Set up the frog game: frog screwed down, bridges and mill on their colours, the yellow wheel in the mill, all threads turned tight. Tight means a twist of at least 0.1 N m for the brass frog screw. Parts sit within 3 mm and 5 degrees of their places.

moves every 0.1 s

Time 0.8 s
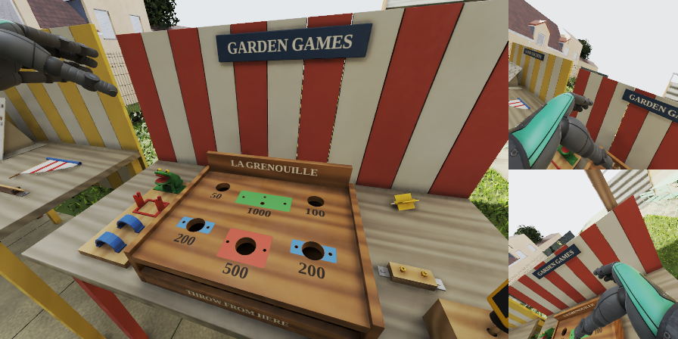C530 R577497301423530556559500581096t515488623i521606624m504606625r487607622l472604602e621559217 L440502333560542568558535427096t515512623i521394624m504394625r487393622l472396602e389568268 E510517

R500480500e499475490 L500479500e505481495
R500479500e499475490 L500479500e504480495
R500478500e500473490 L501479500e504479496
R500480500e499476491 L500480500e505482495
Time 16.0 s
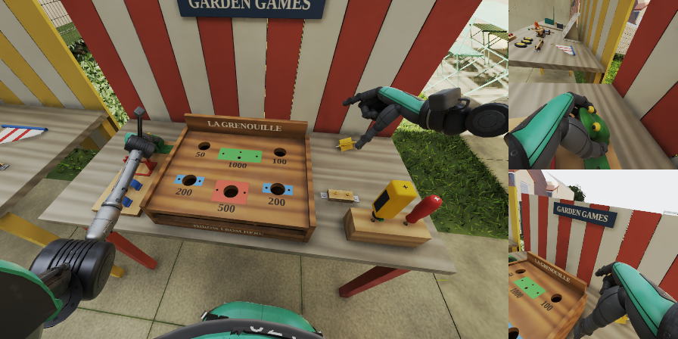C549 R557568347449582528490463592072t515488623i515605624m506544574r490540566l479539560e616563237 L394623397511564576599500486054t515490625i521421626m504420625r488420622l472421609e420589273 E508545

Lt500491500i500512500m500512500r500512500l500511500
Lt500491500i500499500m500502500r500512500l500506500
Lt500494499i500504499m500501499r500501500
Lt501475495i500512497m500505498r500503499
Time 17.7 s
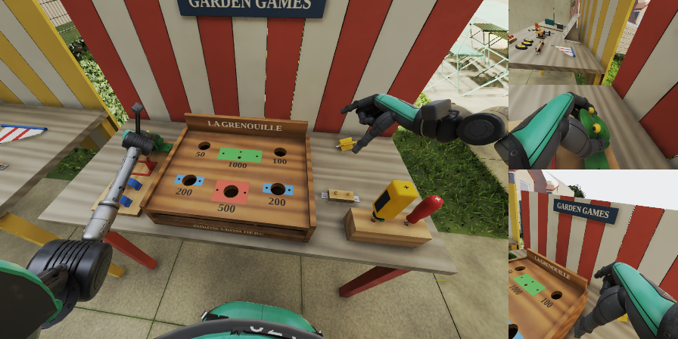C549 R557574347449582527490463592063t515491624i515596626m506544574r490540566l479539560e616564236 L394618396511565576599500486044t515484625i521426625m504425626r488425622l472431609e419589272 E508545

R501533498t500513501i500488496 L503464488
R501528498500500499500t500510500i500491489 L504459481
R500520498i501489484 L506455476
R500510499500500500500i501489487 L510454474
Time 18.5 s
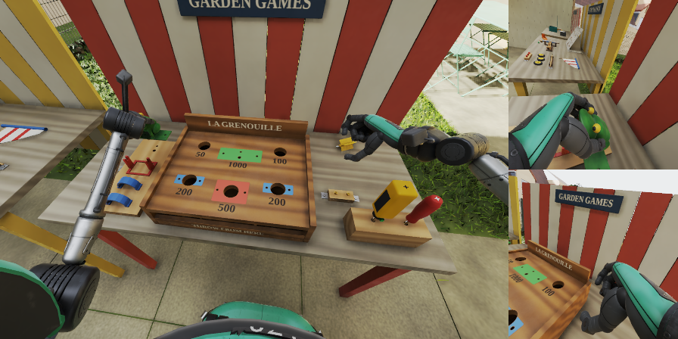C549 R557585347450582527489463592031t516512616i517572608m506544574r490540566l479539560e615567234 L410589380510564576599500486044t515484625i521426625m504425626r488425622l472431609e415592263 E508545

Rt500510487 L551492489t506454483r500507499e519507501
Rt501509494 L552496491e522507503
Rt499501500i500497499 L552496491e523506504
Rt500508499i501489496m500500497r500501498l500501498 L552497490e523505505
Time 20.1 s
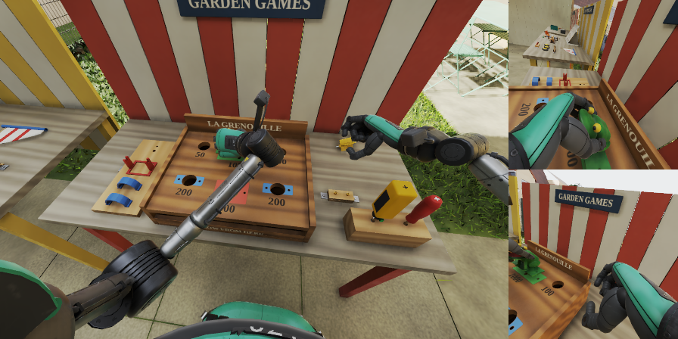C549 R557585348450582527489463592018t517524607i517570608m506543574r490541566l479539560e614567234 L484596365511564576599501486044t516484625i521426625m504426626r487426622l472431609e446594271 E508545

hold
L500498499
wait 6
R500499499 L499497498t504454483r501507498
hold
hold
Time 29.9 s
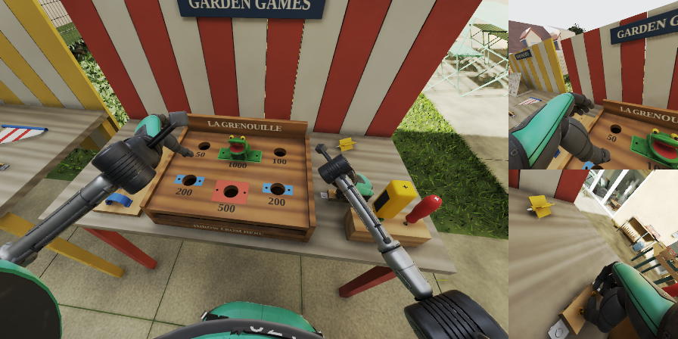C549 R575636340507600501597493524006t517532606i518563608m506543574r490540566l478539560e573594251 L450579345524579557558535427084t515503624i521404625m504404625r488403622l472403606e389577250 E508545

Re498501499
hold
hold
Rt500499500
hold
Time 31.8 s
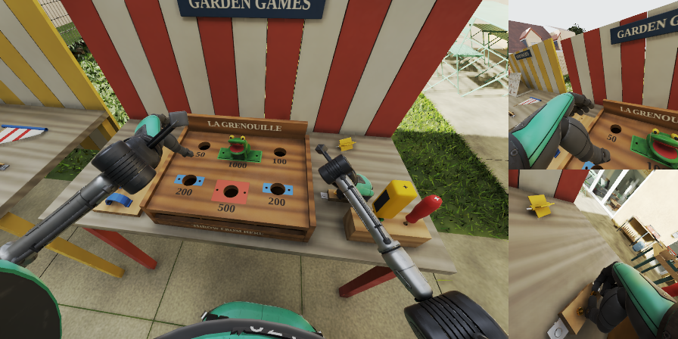C549 R575636339507600501597493524001t517534606i519556608m506543571r490540563l479539557e573594250 L450579345524579557558535427084t515503624i521404625m504404625r488403622l472403606e389577250 E508545

Rr500501499
hold
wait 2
Rt501500500i500499500
Rt500499500i500501500
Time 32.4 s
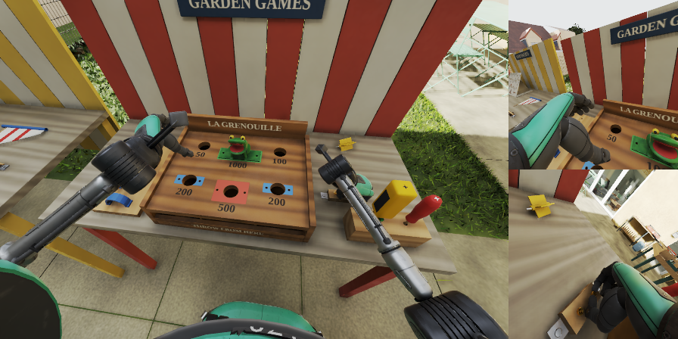C549 R575636339507600501597493524001t517534606i519556608m506543571r490541562l479539557e573594250 L450579345524579557558535427084t515503624i521404625m504404625r488403622l472403606e389577250 E508545

Rt500498500i500502500
Rt500497501i500503500
Rt500497501i500503500
Rt500496501i499503500
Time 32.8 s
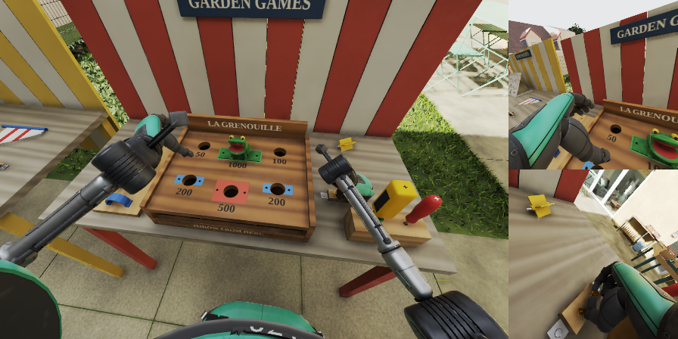C549 R575636339507600501597493524004t517533606i519559608m506543571r490541562l479539557e573594250 L450579345524579557558535427084t515503624i521404625m504404625r488403622l472403606e389577250 E508545

Rt500495501
Rt500496500
Rt500497500
hold
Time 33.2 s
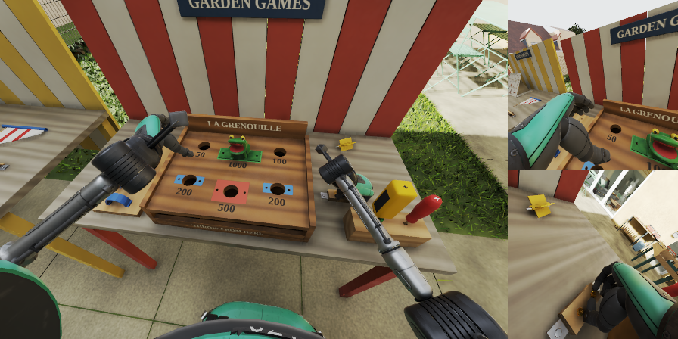C549 R575636339507600501597493524009t517529605i518561608m506543571r490541562l479539557e573594250 L450579345524579557558535427084t515503624i521404625m504404625r488403622l472403606e389577250 E508545

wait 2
Rt499499501
hold
R499499499501501499500
R499501499
R500503500
R500500500t500500501
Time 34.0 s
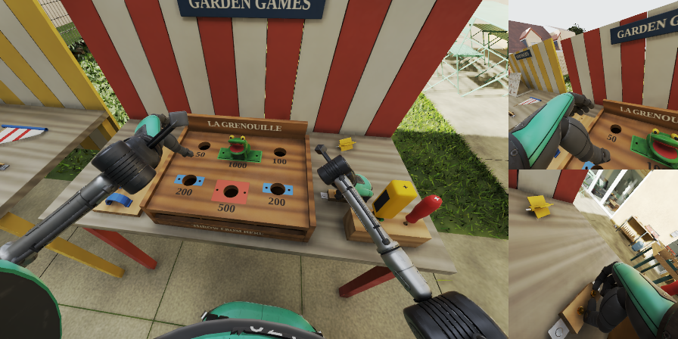C549 R575636339508600502597492524009t516529605i518561608m506543571r490541562l479539557e573594250 L450579345524579557558535427084t515503624i521404625m504404625r488403622l472403606e389577250 E508545

Rt501500501
hold
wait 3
R501500500
hold
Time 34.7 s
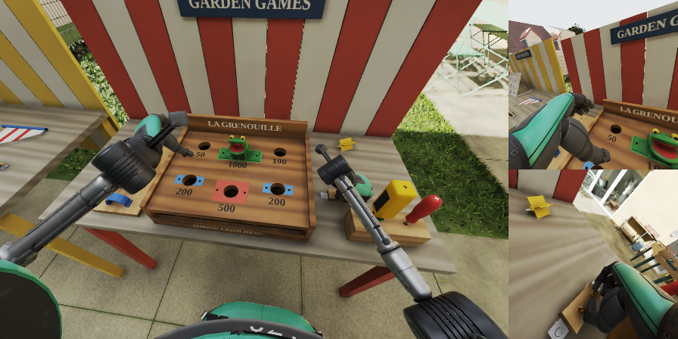C549 R575635339508600502597492523009t517529606i518561608m506543571r490541562l479539557e573594250 L450579345524579557558535427084t515503624i521404625m504404625r488403622l472403606e389577250 E508545

Rt501502501i500498500m500500504r500499504l500500503
R501500500t501505500i501495500
hold
Rt500505500i501495500
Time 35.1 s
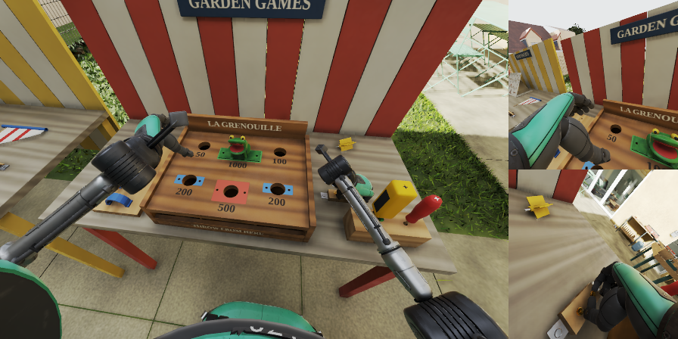C549 R575636339508600502597492523002t518533606i519557608m506543574r491540566l479539560e573594250 L450579345524579557558535427084t515503624i521404625m504404625r488403622l472403606e389577250 E508545

Ri501495500
Rt500499500i500499499
R500501500t500499499i500499498m500500498r500500498l500500499
Rm500500497l500500498
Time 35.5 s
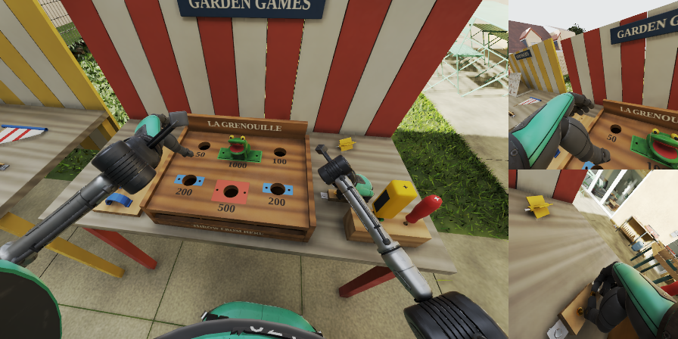C549 R576636339508600502597492523002t517533606i519556607m506543574r491540565l479539559e573594250 L450579345524579557558535427084t515503624i521404625m504404625r488403622l472403606e389577250 E508545

Rt500502500i500498500r500500497
Ri500498500m500500498l501500498
Rr499501498
Rm500500499
hold
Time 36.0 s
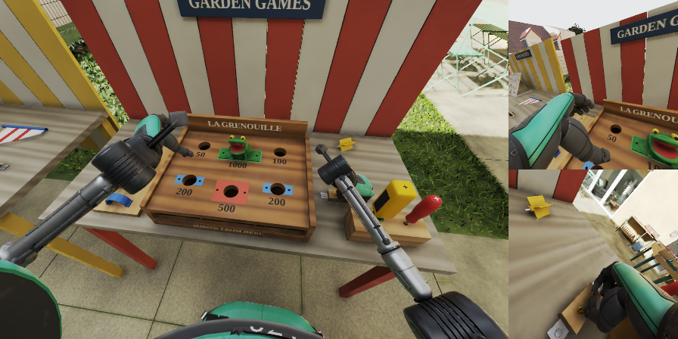C549 R575636339508600502597492523001t517534606i519556608m507544571r490541563l479539557e573594250 L450579345524579557558535427084t515503624i521404625m504404625r488403622l472403606e389577250 E508545

hold
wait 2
R501498500
R501495500
R500493501
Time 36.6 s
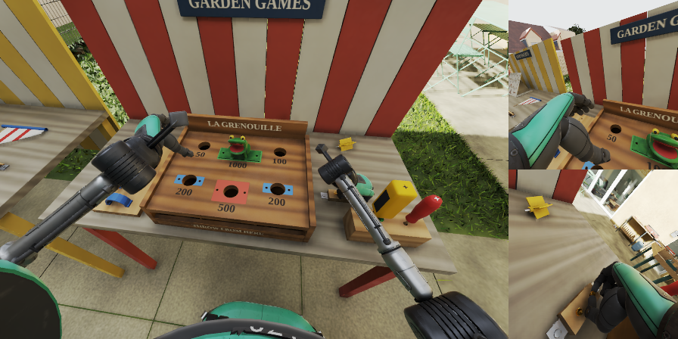C549 R576635339508600502597492523001t517534607i519556608m507543571r490541562l479539557e573594250 L450579345524579557558535427084t515503624i521404625m504404625r488403622l472403606e389577250 E508545

R500491501
R500483500500498500500
R500474500500497500500
R500464500500496500500
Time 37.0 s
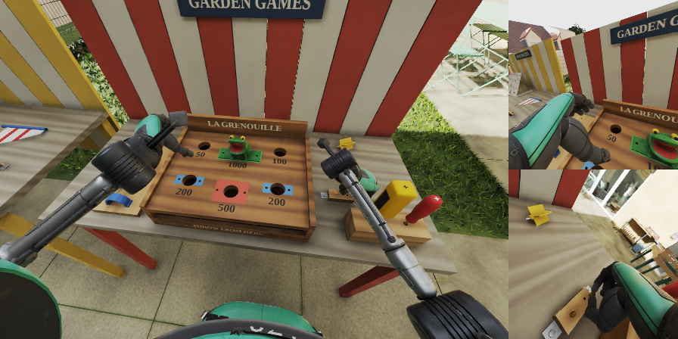C549 R576628339508600502596492526001t517534607i519556608m507543571r490541562l479539557e574593250 L450579345524579557558535427084t515503624i521404625m504404625r488403622l472403606e389577250 E508545

R499458501500495501500
R496456502500494501500
R493458503499493500500e507491513
R486465506499490500500
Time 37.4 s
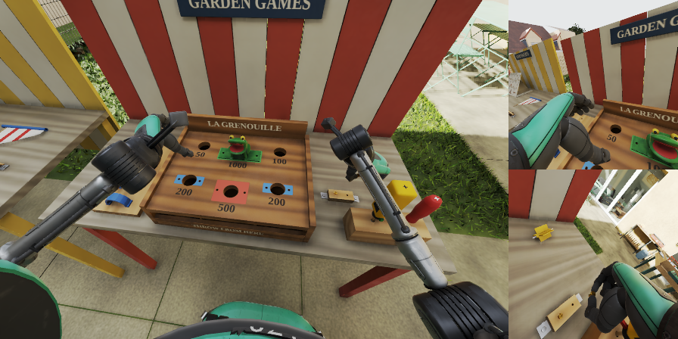C549 R574609340507600503594493534001t517534607i519556608m507543571r490541562l479539557e577591254 L450579345524579557558535427084t515503624i521404625m504404625r488403622l472403606e389577250 E508545

R480475508500487500500
R474484510500484500500
R470491512500482500500
R467496513500481500500
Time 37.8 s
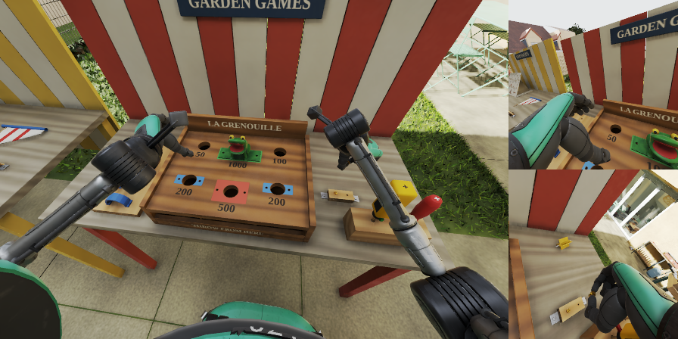C549 R563601344506600504583492555001t517534607i519556608m507543571r490541562l479539557e576589258 L450579345524579557558535427084t515503624i521404625m504404625r488403622l472403606e389577250 E508545

R464498514500481501500
R463499514500481501500
R463499514500481501500
R463499514500481501500e493495510
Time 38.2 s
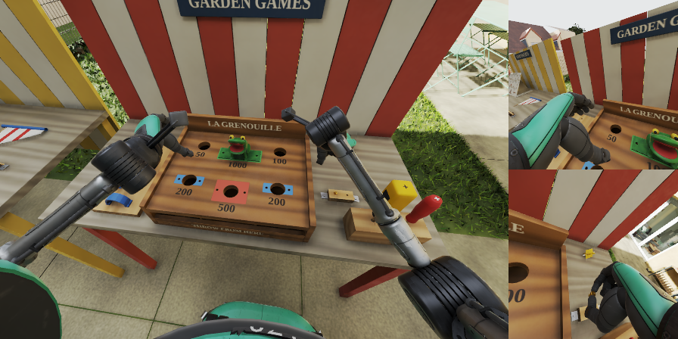C549 R547601350505600505565493576001t517534607i519556608m507543571r490541562l479539557e572588262 L450579345524579557558535427084t515503624i521404625m504404625r488403622l472403606e389577250 E508545

R464499514501482501500e495493511
R464499515501482501500e499489514
R463499515500481500500e500487515
R464499514500481500500e501485517
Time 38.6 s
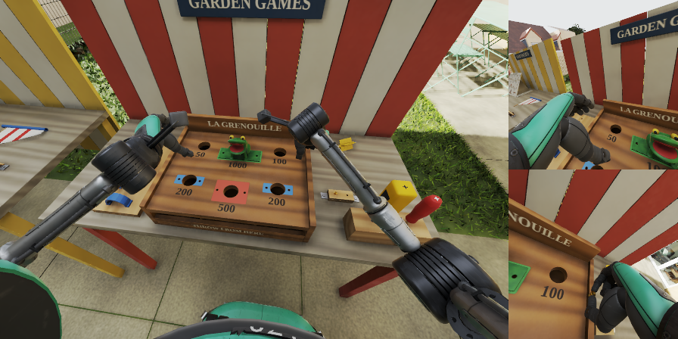C549 R531601357503600506541493591001t518534607i519556608m507543571r490541562l479539557e570583268 L450579345524579557558535427084t515503624i521404625m504404625r488403622l472403606e389577250 E508545

R464499514500481501500e498486516
R464499514500482501500e492489513
R465499514500482501500e488492511
R469503512501484501500e488494509
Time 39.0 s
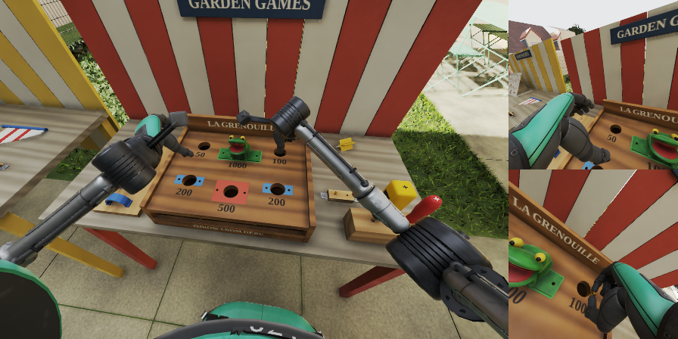C549 R516600363502600506514494599001t518534607i519556608m507543571r490541562l479539557e567578274 L450579345524579557558535427084t515503624i521404625m504404625r488403622l472403606e389577250 E508545

R474508510501488501500
R478513508500492501500
R481518506500494501500
R484519505501495501500
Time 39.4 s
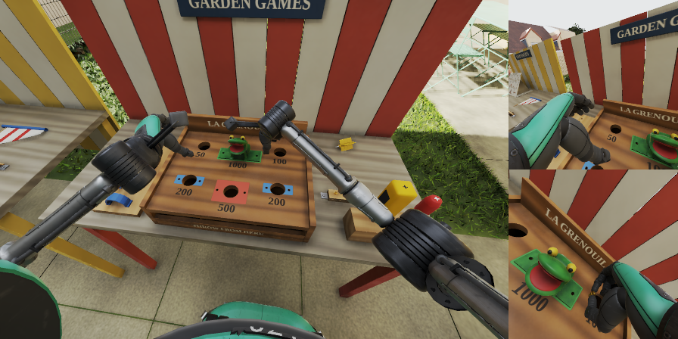C549 R505606367500600506500494600001t517534607i519556608m507543571r490541562l479539557e562577276 L450579345524579557558535427084t515503624i521404625m504404625r488403622l472403606e389577250 E508545

R487516504
R493510502500499500500
hold
hold
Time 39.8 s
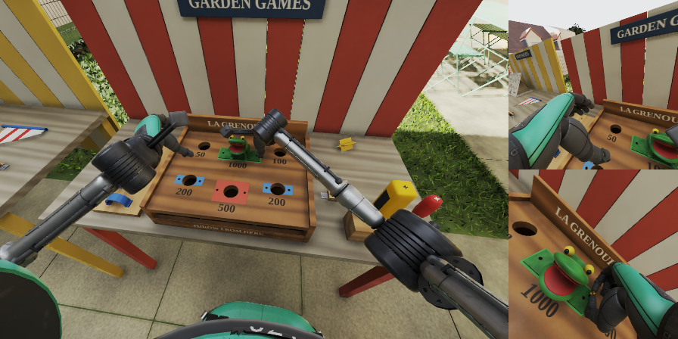C549 R502610368500600507497493600001t517534607i519556608m507543571r490541562l479539557e559577276 L450579345524579557558535427084t515503624i521404625m504404625r488403622l472403606e389577250 E508545

hold
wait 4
R499501498
R497502497
R497503497
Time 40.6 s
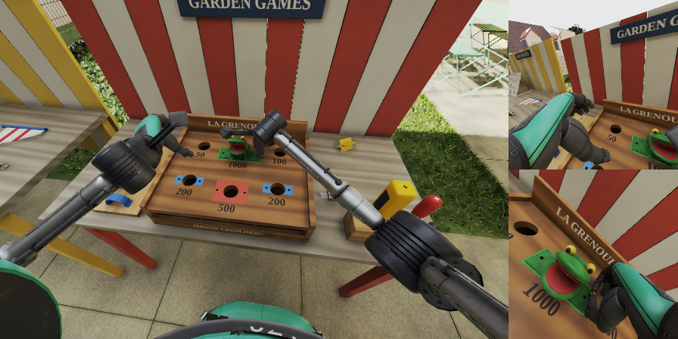C549 R501611367500600507497493600001t517534607i519556608m507543571r490541562l479539557e559578276 L450579345524579557558535427084t515503624i521404625m504404625r488403622l472403606e389577250 E508545

R497502498
R497502498
R498502498
hold
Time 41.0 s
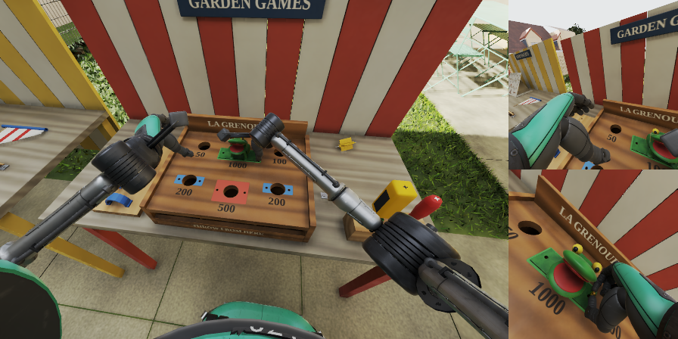C549 R500612366500600507497493600001t518534607i519556608m507543571r490541562l479539557e558578276 L450579345524579557558535427084t515503624i521404625m504404625r488403622l472403606e389577250 E508545

R501501500
R501502501
hold
hold
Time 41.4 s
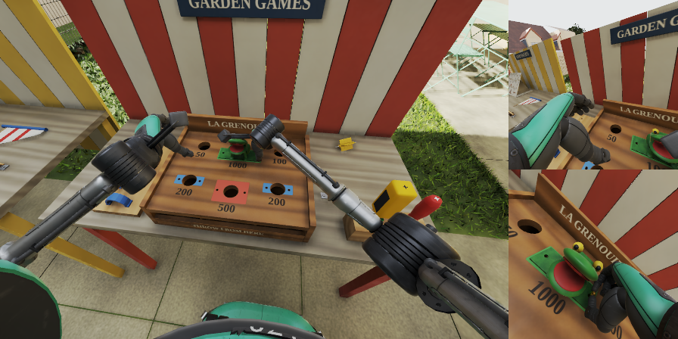C549 R500613367500600507497493600001t517534607i519556608m507543571r490541562l479539557e558578276 L450579345524579557558535427084t515503624i521404625m504404625r488403622l472403606e389577250 E508545

R500499500
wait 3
R500501500
R500502499
R500502499
R500502500
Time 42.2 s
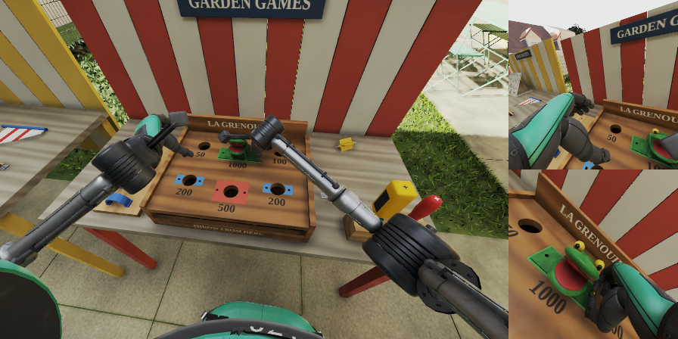C549 R500613366500600507497493600001t518534607i519556608m507543571r490541562l479539557e558579275 L450579345524579557558535427084t515503624i521404625m504404625r488403622l472403606e389577250 E508545

R500503500
R500502499
hold
R500500500
hold
